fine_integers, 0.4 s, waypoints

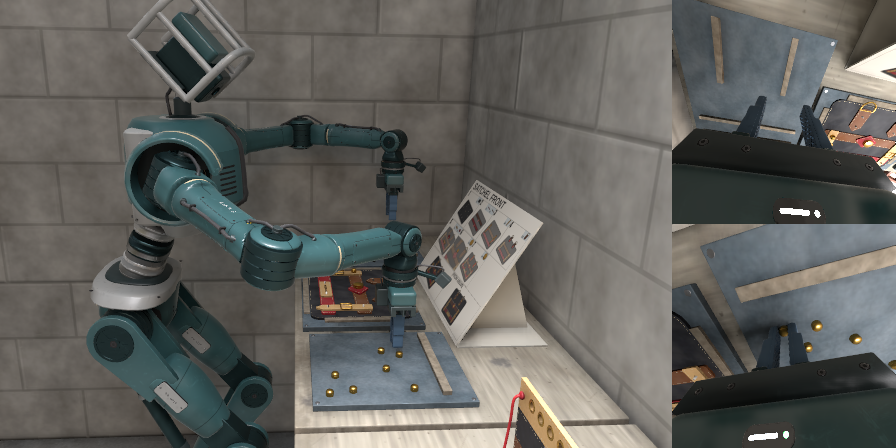R 480 -274 15, 0 0 -100, 1 -100 0, 13. L 548 279 129, 0 -1 -100, 0 -100 1, 48. Base. Camera 289 -1296 539, 6 96 -27, 100 -6 2
47957,-27420,1514,-31369,-137,-9,1276,54839,27929,12880,31362,-49,-4,4822,0,0,0

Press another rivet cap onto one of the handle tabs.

48175,-24872,5050,-31369,-130,-24,685,54839,27932,12879,31360,-41,-26,4822,2,-5,0
